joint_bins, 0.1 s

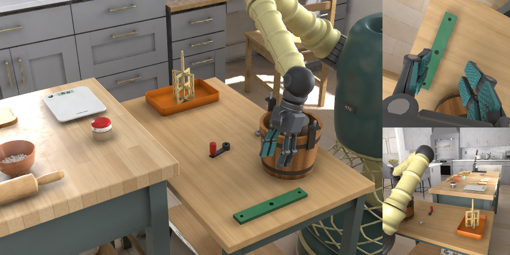R joints 131 6 63 98 112 63 76, 692 195 156, 30 3 -95, 11 -99 1, 58. Torso joints 406. Camera 1530 1201 1010, -42 -76 -50, -87 50 -2

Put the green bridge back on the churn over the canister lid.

123 123 125 122 126 126 134 132 128
